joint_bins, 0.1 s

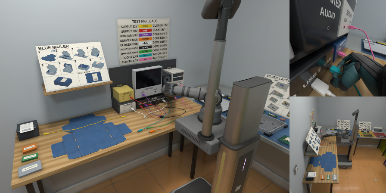R joints -42 86 -62 86 60 14 76, 631 -107 17, 57 3 -82, 7 -100 2, 5, tips 15 26 91, 15 49 92, 6 38 52. Torso joints 580. Base. Camera -641 873 753, 80 -45 -40, -50 -87 -1

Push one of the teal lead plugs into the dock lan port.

128 129 127 127 128 129 129 0 128 128 128 128 128 128 128 128 128 128 128 128 128
